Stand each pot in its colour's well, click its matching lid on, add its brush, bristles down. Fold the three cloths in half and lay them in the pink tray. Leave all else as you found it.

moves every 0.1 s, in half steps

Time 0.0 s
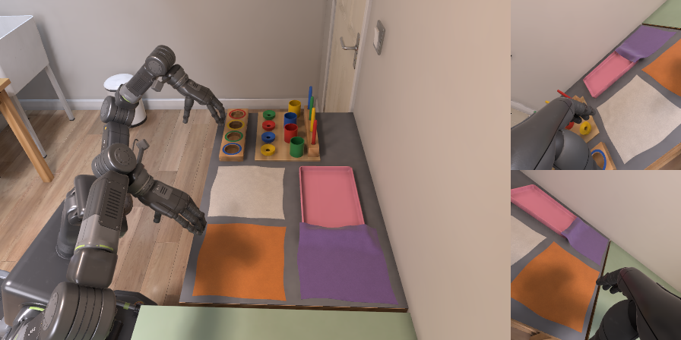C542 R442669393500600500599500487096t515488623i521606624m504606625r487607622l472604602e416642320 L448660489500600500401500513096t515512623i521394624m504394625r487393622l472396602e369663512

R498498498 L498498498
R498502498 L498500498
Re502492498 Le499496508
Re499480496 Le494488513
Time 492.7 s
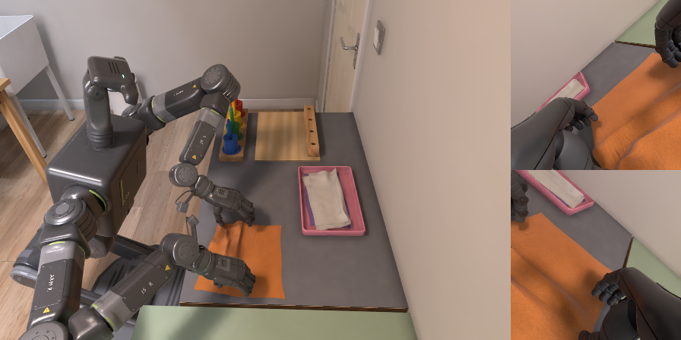C542 R473714376501600503600499506053t515513625i521581626m504581625r487581622l472584609e397665313 L473711426519598498403519514076t515498625i521408625m504408625r487407622l473408608e464631496

L496518501
L496518501
L498514502
L500510502
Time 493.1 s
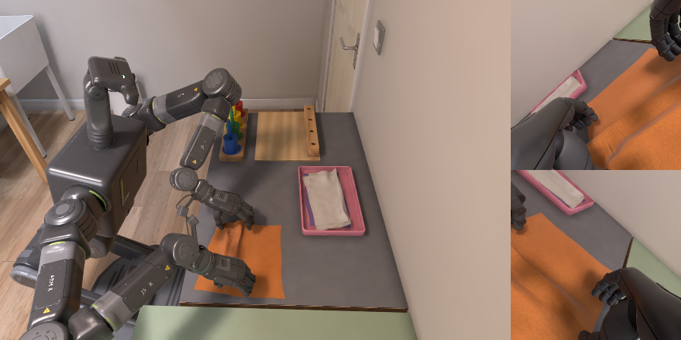C542 R473714376501600503600499506053t515513625i521581626m504581625r487581622l472584609e397665313 L473715426519598498403519514076t515499625i521408625m504408625r487407622l473408608e465633494

L500506502
L495506503
L490504503
L485504504
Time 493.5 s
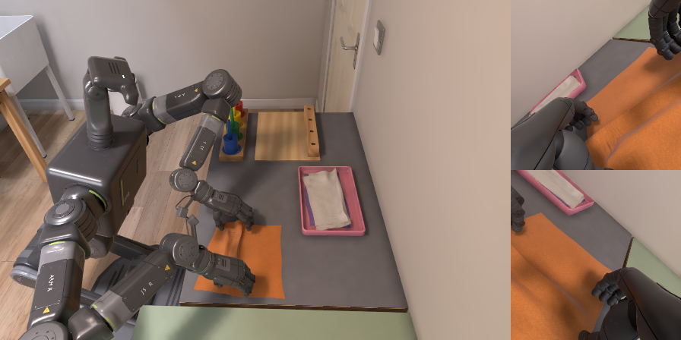C542 R473714376501600503600499506053t515513625i521581626m504581625r487581622l472584609e397665313 L472715426519598497403519514073t515496625i521408625m504408625r487407622l473408608e465634494

L481504503
L479504505t501505499
L477502505t501507499
L477502503t501509499
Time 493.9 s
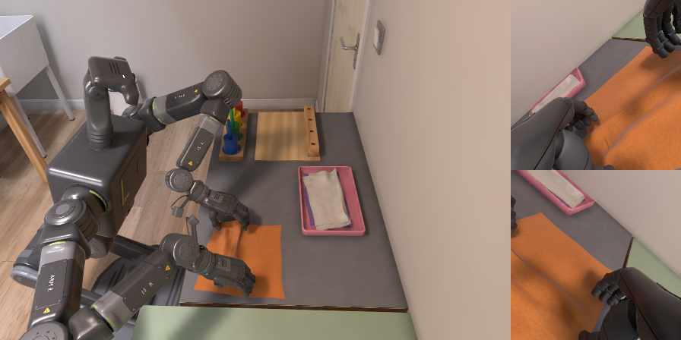C542 R473714376501600503600499506053t515513625i521581626m504581625r487581622l472584609e397665313 L469716426519598497403519514070t515493625i521408625m504408625r487407622l473408608e465634493

L479502503t500510499e498498488
L479502503t500510499e496498485
L477502505t500511499e498500488
L477502505t501511499e496500485
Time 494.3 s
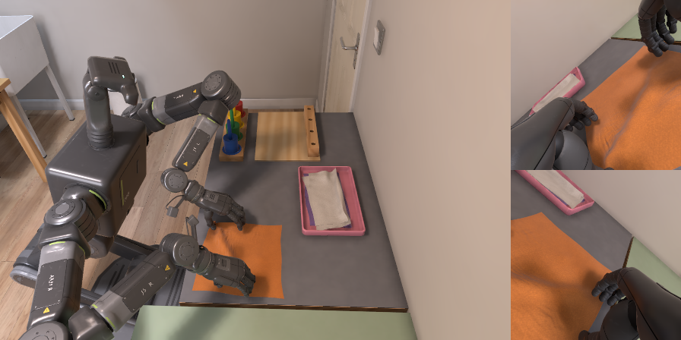C542 R473714376501600503600499506053t515513625i521581626m504581625r487581622l472584609e397665313 L465716426519598497403519514073t515496624i521408625m504408625r487407622l473408608e464634491

L479502503e498500488
L479502503t501511499
L477502505
L479504505
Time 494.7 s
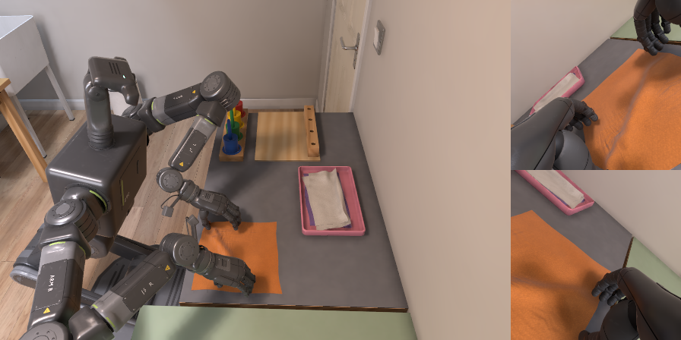C542 R473714376501600503600499506053t515513625i521581626m504581625r487581622l472584609e397665313 L462715427519598497403519514077t515499625i521408625m504408625r487407622l473408608e464633489

L485504504
hold
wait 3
L496498501t501509498
L496494501
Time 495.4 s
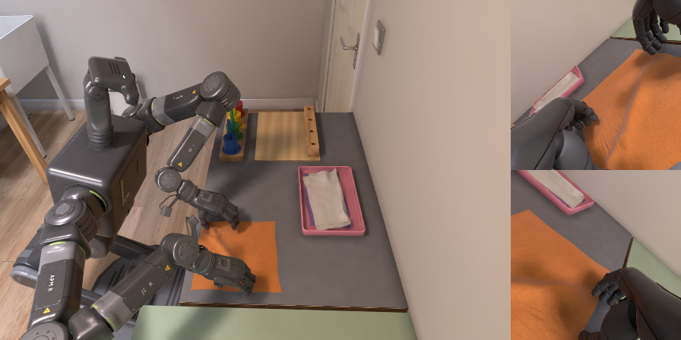C542 R473714376501600503600499506053t515513625i521581626m504581625r487581622l472584609e397665313 L461715427518598498403518514078t515501624i521408625m504408625r487407622l473407608e464633489

L498490502
L502486502t500501500
L506478503t499494501
L509472505t499493501
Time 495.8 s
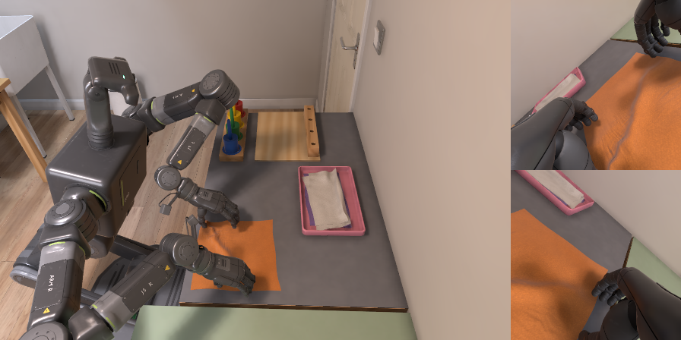C542 R473714376501600503600499506053t515513625i521581626m504581625r487581622l472584609e397665313 L461713427519598498403519514082t516505623i521408625m504408625r487407622l473407608e464632490

L511470506t499494501
L510472503
L506482503
L502492502
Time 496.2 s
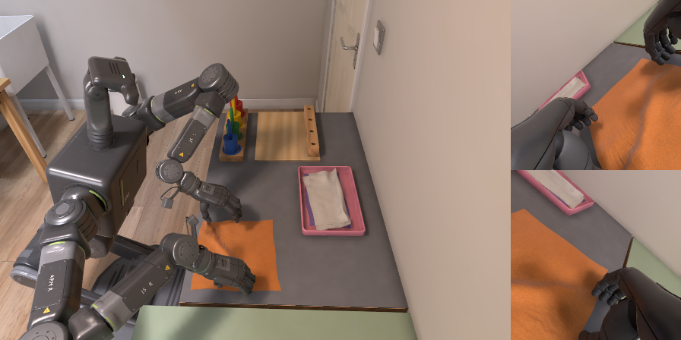C542 R473714376501600503600499506053t515513625i521581626m504581625r487581622l472584609e397665313 L463708427519598498403519514077t515499624i521408625m504408625r487407622l473407608e463629494

hold
hold
L503502505499496504500t500497500i500503500m500503500r500502500l500502501
L511504508501490508500t500496500i500502500m500501500r500506500l500504501e501500506
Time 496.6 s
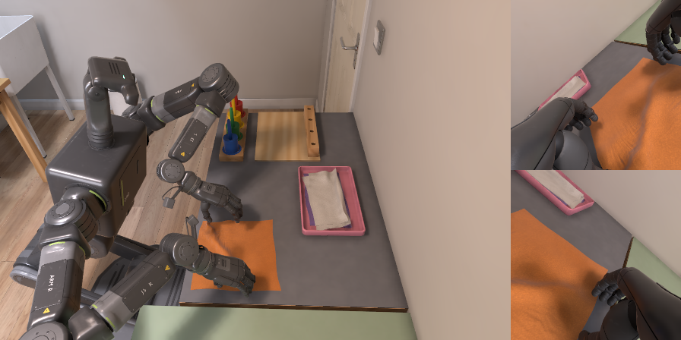C542 R473714376501600503600499506053t515513625i521581626m504581625r487581622l472584609e397665313 L464708427518598498402518513075t515498624i521408625m504408625r487407622l473408608e463629494

L515506510500488512500t501485501i500508501m500504500r500506500
L515506508501488510500t500496500i500504500m500504500r500503500l500503500
L513506508501486510500t500497500i500504500m500505500r500505500l499505500
L513506508501488510500t500499500i500503500m500505500l499506500
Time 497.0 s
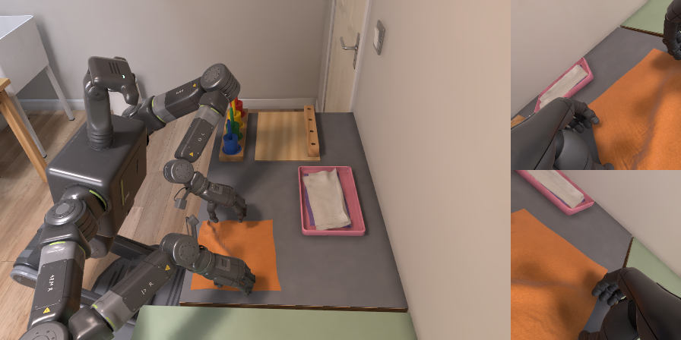C542 R473714376501600503600499506053t515513625i521581626m504581625r487581622l472584609e397665313 L467710429509600500400509502061t515491625i521415626m504414625r487415622l472415609e464631496

L509508507501490508500t500497500i500504500m500505500r500505500l500505500
L507512505499492506500i500504500m500505500r500505500l500505500
L506514503499492506500t500497500i500504500m500505500r500505500
L505512505499492506500t500497500i500505500m500505500r500505500l500504500
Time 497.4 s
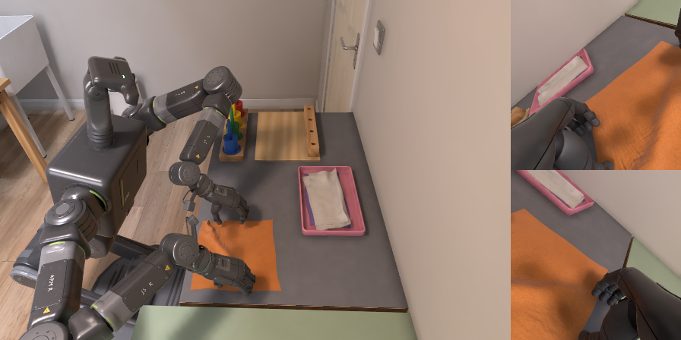C542 R473714376501600503600499506053t515513625i521581626m504581625r487581622l472584609e397665313 L469713430503600500400503496052t515487625i521420626m504420625r487421622l472421609e465633497

L503512505499494506500t500497500i500505500m500505500r500505500
L503512505499494504500t500496500i500505500m500505500
L502514502t500496500
L500514502t500495499i500503499
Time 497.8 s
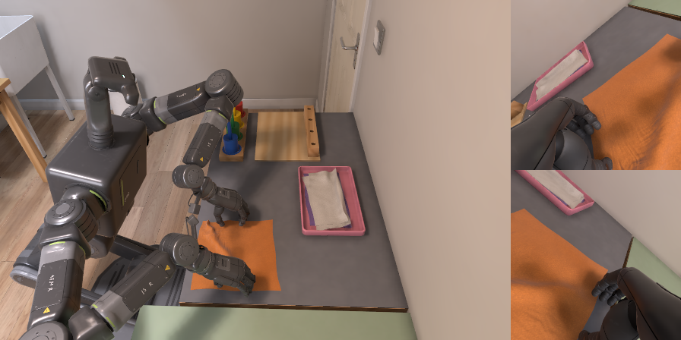C542 R473714376501600503600499506053t515513625i521581626m504581625r487581622l472584609e397665313 L470716430501600500400501493042t515483625i521425626m504425625r487425622l472423609e466636497

L498512502500500500500t500489498i500506499m500503499
L498508502t500499500i500499500m499500500
L500504502i500498500m500499500
L500502502
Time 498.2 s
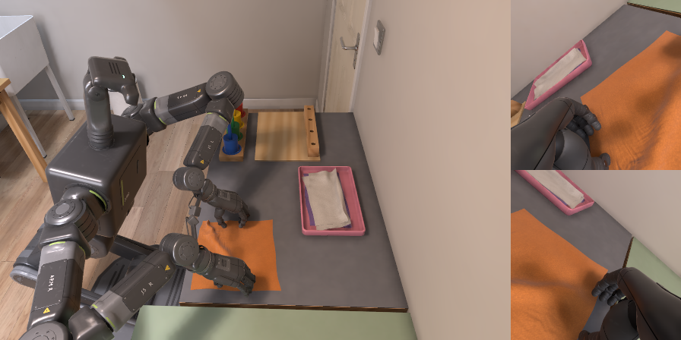C542 R473714376501600503600499506053t515513625i521581626m504581625r487581622l472584609e397665313 L470718430501600500400501492036t515478624i521426625m504426625r487425622l472423609e467637496

L498502502t500504500i500499500
L498502502t500502500i500501500m500501500r500502500l500502500
L500502502t500497500r500506500l500506500
Lt500492499i500504500m500502500
L502502502t501484497i500507499m500504499
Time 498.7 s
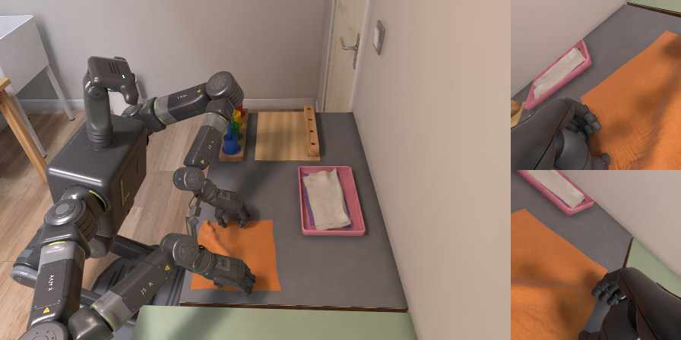C542 R473714376501600503600499506053t515513625i521581626m504581625r487581622l472584609e397665313 L470718430501600500400501493035t515477624i521427625m504427625r487430622l472428609e467637497

R500498502 Lt502476493i500512497m500507498r500502500l500502500
L502502502t502480494i500511498m500507499r500502500l500503500
L502500502t501490497r500503500l500504500
Lt500500501m500504500r500504500l500504500
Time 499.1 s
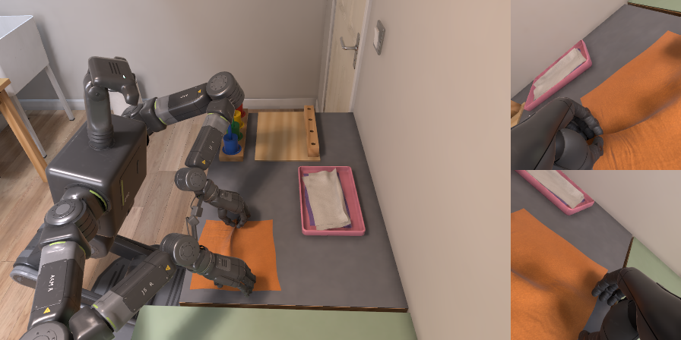C542 R473714376501600503600499506053t515513625i521581626m504581625r487581622l472584609e397665313 L471718430501600500400501492003t517454618i521439623m504433624r487433622l472431609e467638497

L500500502t499505503i500500501r500505500l500504500
L502500502t499507504i500499501m500502501r500504500l500504500
Lt499506503i500498501r500503500
L502500502t499505502m500502501r500503500l500503500
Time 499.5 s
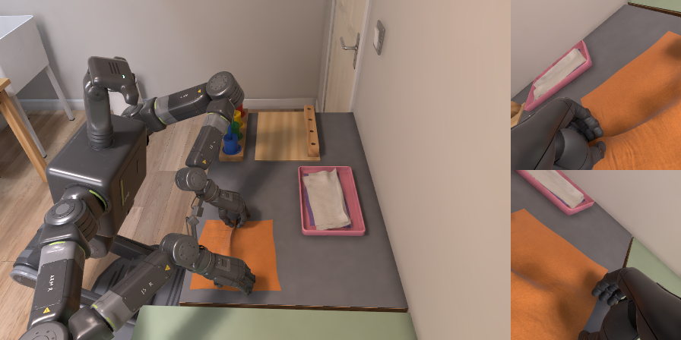C542 R473714376501600503600499506053t515513625i521581626m504581625r487581622l472584609e397665313 L471718430501600500400501493008t516461622i521439624m504436624r487438622l472436609e467638497

L502500502i500498501
L504500503t500504501i500498501r500501500l501500500
Lt500506501i500498501m500499501r500498500l501497500
Lt499507502r500496500l500496500
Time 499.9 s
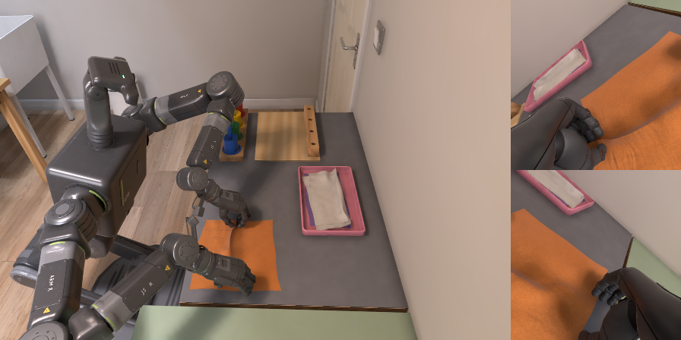C542 R473714376501600503600499506053t515513625i521581626m504581625r487581622l472584609e397665313 L472718430501600500400501493011t516464623i521439624m504438624r487439622l473436609e467638497

Lt499507502i500497501
Lt499507502i500496501
Lt499508501m500498501
Rt500501500r500499500l500498500 Lt500504501i500500501m500500501r500502500l500502500
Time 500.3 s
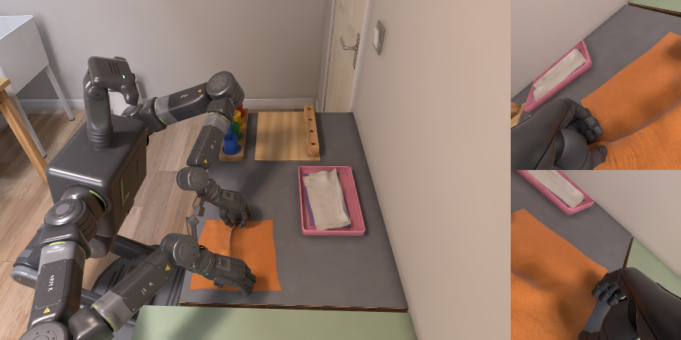C542 R473714376501600503600499506053t515513625i521581626m504581625r487581622l472583609e397665313 L472718430501600500400501493015t515467623i521437625m504437625r487436622l472434609e467638498

R499496504500498500500t500506500i500497500m500499500 L499502504t500499500r500505500l500506500
R499494504502496500500t500503500i500498500m500498500r500498500l500499500 L501502504t501491498i500504499m500501500
R501492504502496498500t500504500i500498500r500497500l500498500 L504502503t502480493i500509496m500504498r500504500
R501494504502496498500t501511498i500494499m500496499r500496500l500497500 L504502503t503473489i499514495m500507497
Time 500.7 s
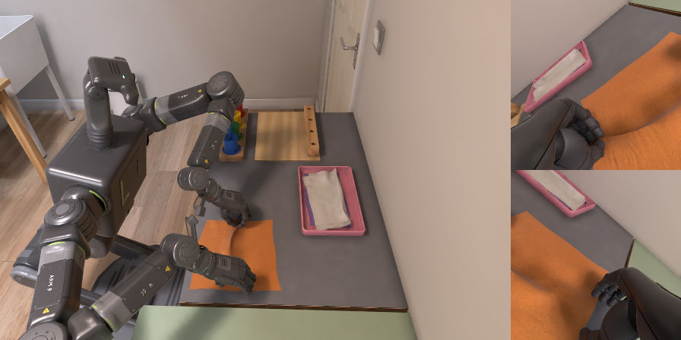C542 R473713377501600504600499508048t515517625i521579626m504580625r487579622l472581609e397665313 L473718430501600500400501493003t516459621i521441624m504440624r487441622l472439609e467638498

R501496508502496498500t500501500i500497500m500496500 L504500503t503479490i499512496l500501500
R503498510502496498500t500504499i500497500m500498500r500498500l500498500 L504500503m500505498r500501500e500496502
R504498513t499496500m500498500 L503500505498500500500t503482491i500513495m500505499r500502500l500502500e498494502
R504500513t500498500m500498500r500498500l500499500 L501500504496500499500i500514495e499500504
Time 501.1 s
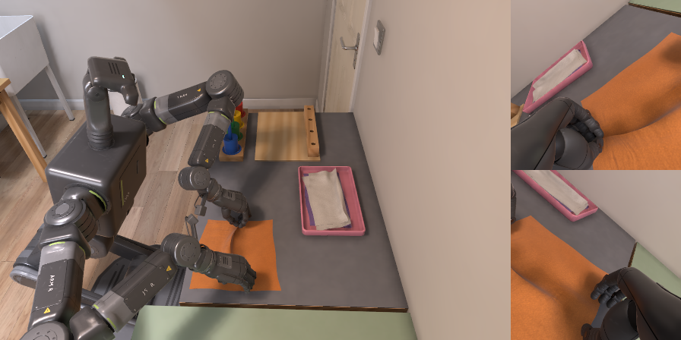C542 R474713379502600506599498510039t515522624i521575625m504576625r487576622l472578609e398665313 L473718430501600500400501493000t516453620i520442624m504443623r487443622l472441609e467637498

R504502515l500499500 L501500504496500499500t503481491r500502500l501502500
R504502515 L500500502496500499500i499515494m501505498r500502500l501502500
R501506508 Lt503481490i499516494m501506498r500503500l500503500
R499508504 Lt503480490
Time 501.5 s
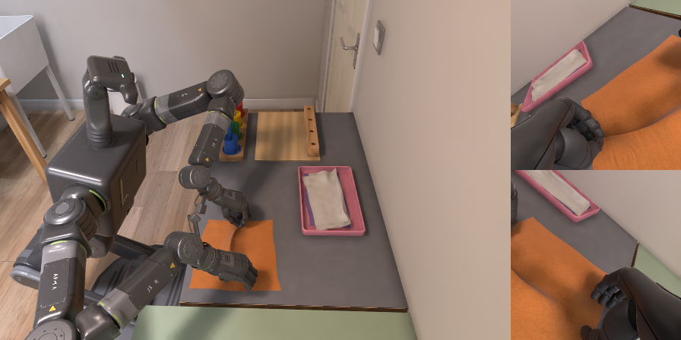C542 R475714381502600505599498510040t515519624i521575625m504574625r487575622l472577609e400665314 L473718430501600497400501493000t516452620i521442625m504444624r487445622l473444609e467638499

hold
hold
R500496502500500500500 Lt503479489i498517493m500507497r500501500l500501500
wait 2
R498498502 Lt503479489
R498500502r500501500 L499502504r500501500
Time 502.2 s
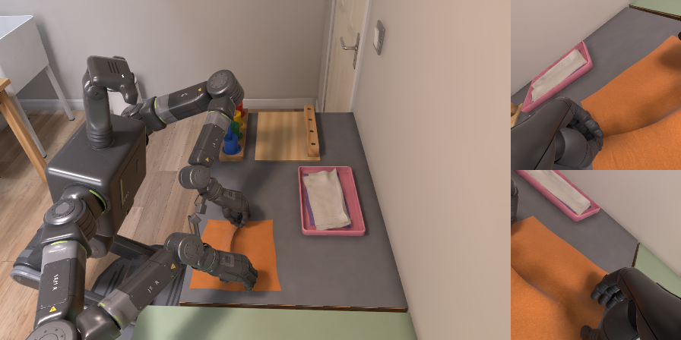C542 R475715381501600506599498510040t515519624i521575625m504574625r487575622l472577609e400665314 L474718430501600497400501493000t515452621i519442625m504445624r487448622l472446609e467637499

R498506502
R500512502 Li501518493m501507497l501501500
R500510502
R500506502
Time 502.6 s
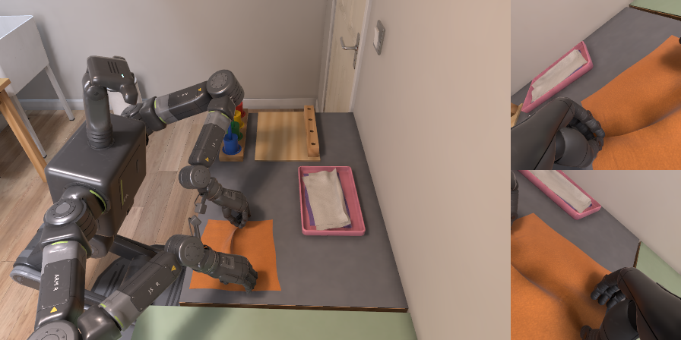C542 R475717381501600506599498510040t515519624i521575625m504574625r487576622l472577609e400666314 L474718430501600497400501493000t516452621i523443625m504446624r487448622l473446609e467638500

R498504502 Lt502478488
R498506502m500501500 Lt502478488m500506497r500501500
hold
Rt500501500i500499500m500499500r500498500l500498500
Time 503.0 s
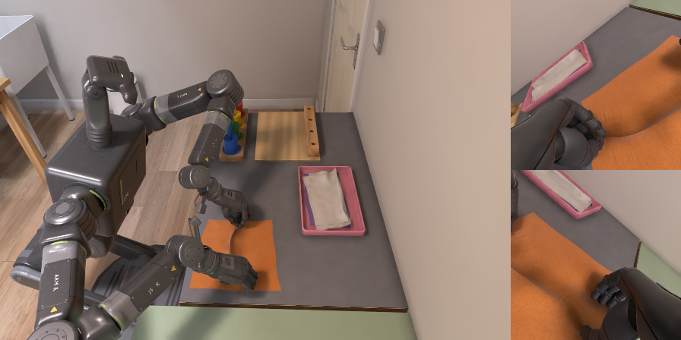C542 R475718381501600506599498510040t515519624i521575625m504575625r487576622l472577609e400666314 L473718430501600497400501493000t517452621i524443625m504448623r487449622l473447609e467638500

R500504502t500505500i500497500r500494500l500494500 Ll500501500
R502504502t501512499i500493499m500497500 Lm501505498
R504504503t502522495i500489498m500494499
Rt503531491i499486496m500491498r500497500l500497500
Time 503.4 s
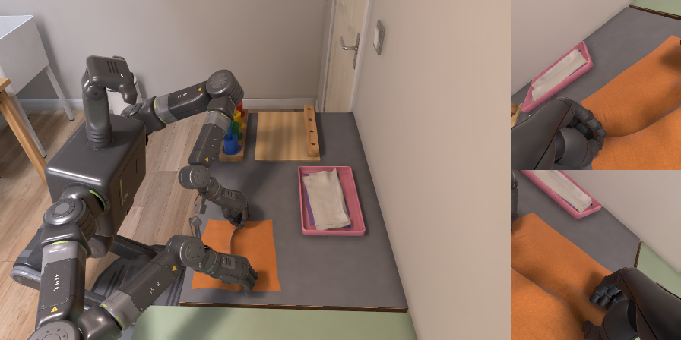C542 R476718381501600506599498510020t516533622i521565624m504571624r487570622l472572609e401666314 L473718430501600497400501493000t517452621i524443625m504448624r487449622l473448609e467638500

R504504503t502525492i499489497m500492498r500496500l500496500
R502502502t500508498i500494499m500493499r500495500l500495500
Rt497478507i501510503m500500502r500501500l500501500
R500502502t498479507i501508503r500501499l500501500
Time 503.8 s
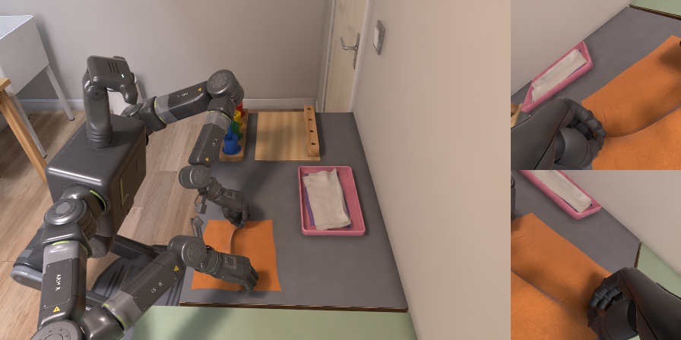C542 R477718381502600506599498510014t516536622i521563624m504566624r487567622l472569610e401667314 L473718430501600497400501493000t517452621i524443625m504448624r487449622l473448609e467638500

R502502500m500501502
Rt500495502i500500501m500500502r500499500l500499500
R502502502t500500501m500502501r500495500l500495500
R502504502t500506499i500496499m500501500
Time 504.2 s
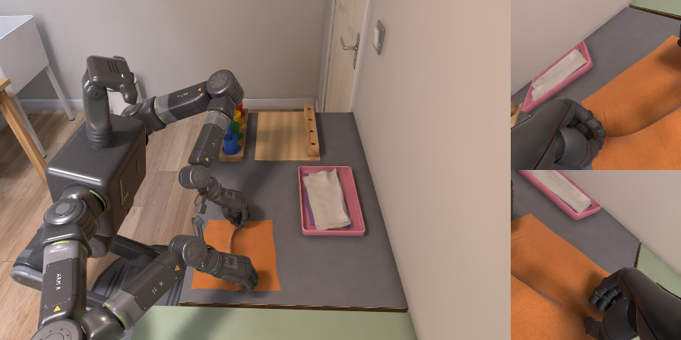C542 R477718381502600506599498510019t515531624i521566625m504564624r487564621l472566610e402667314 L473718430501600497400501493000t517452621i524443625m504448624r487449622l473448609e467638500

R502504500t501513497i499493498m500498500r500495500l501496500
R502504500t501515496i499493498
Rm500498499l500499500
Rt500504499i500498500m500499500r500498500l500498500
